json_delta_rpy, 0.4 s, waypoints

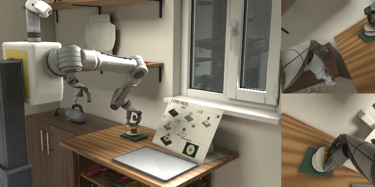R 694 -15 85, 0 3 -100, 96 -29 -1, 12, tips 16 30 122, 18 69 123, 7 47 72, -11 45 64. L 517 289 218, 0 0 -100, -99 -12 0, 104, tips 9 11 133, 26 -112 135, 7 -113 135, -11 -43 71. Base. Camera -703 -1446 673, 70 69 -19, 70 -72 -1

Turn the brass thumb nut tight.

{"right": {"position": {"x": -0.1, "y": 0.8, "z": -0.1}, "rotation": {"roll": -0.2, "pitch": 0.2, "yaw": -17.2}, "grip": 0.00, "thumb": {"thumb_x": 1.9, "thumb_y": 24.4, "thumb_z": -8.8}, "index": {"index_x": 4.1, "index_y": -21.7, "index_z": -11.1}, "middle": {"middle_x": 0.0, "middle_y": 1.0, "middle_z": -3.1}, "ring": {"ring_x": 0.0, "ring_y": 1.0, "ring_z": -3.0}}, "left": {"position": {"x": 0.0, "y": -0.2, "z": -0.1}, "thumb": {"thumb_x": 0.0, "thumb_y": 0.1, "thumb_z": 0.0}, "index": {"index_x": -0.1, "index_y": 0.3, "index_z": 0.6}, "middle": {"middle_x": -0.1, "middle_y": 0.9, "middle_z": -0.8}, "ring": {"ring_x": 0.0, "ring_y": 0.0, "ring_z": 0.1}}}
